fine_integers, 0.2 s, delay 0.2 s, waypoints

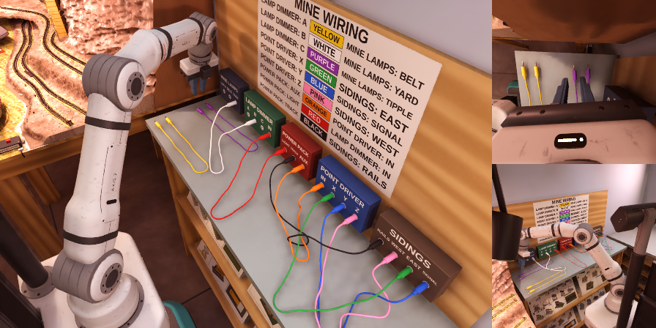R 532 425 96, -4 25 -97, 99 13 -1, 22. Camera 150 -527 727, 36 62 -69, 86 -52 -2
53186,42520,9608,-19382,-22003,-2397,2151

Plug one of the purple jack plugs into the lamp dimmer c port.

53206,42485,9446,-19418,-21975,-2417,2151
